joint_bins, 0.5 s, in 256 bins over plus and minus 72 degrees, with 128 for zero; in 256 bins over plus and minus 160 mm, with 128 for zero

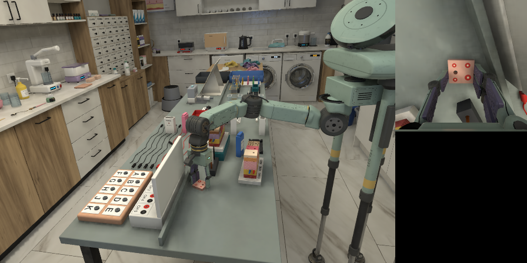R joints 21 100 -90 71 -80 93 0, 825 159 19, 0 0 -100, 77 -64 0, 49. Torso joints 617. Base. Camera 850 1077 631, -2 -92 -39, -100 5 -6

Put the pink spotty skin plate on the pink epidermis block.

137 136 135 143 135 134 131 84 128 128 128 128
